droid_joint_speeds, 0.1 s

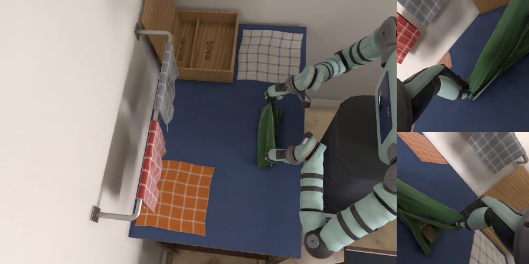R joints 20 19 -30 132 35 -119 80, 424 -122 91, 14 0 -99, 99 0 14, 0, tips 13 37 104, 17 48 106, 3 37 104. L joints 49 44 -71 129 46 -112 125, 403 96 39, 9 -1 -100, -100 0 -9, 0, tips 13 -30 105, 19 -41 105, 4 -40 105. Torso joints 235. Base. Camera 506 538 1364, 13 -37 -92, -99 -12 -9

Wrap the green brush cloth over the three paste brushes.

[0.01, -0.01, 0.01, -0.01, 0.01, -0.01, 0.00, 1.00, 0.000, 0.000, 0.000, 0.000, 0.000, 0.000, 0.000, 0.000, 0.000, -0.01, 0.00, -0.01, -0.01, -0.01, 0.02, -0.01, 1.00, 0.000, 0.000, 0.000, 0.000, 0.000, 0.000, 0.000, 0.000, 0.000, 0.000, 0.000, 0.000, 0.00]
